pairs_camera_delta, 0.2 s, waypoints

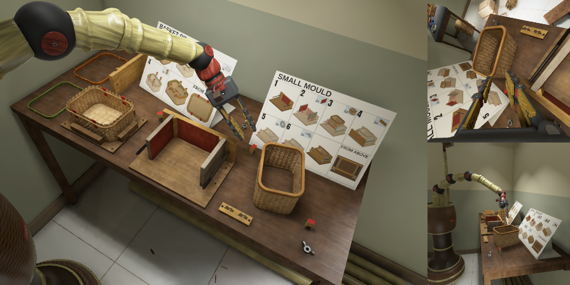R 105 -44 982, 53 76 37, -85 45 28, 35. Base. Camera 869, 6 -66 -75

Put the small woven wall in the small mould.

position x=+34 y=+4 z=+5 rotation rx=-12.1 ry=-15.1 rz=-13.5 | base forward=+0 left=+0 turn_left=+0.0
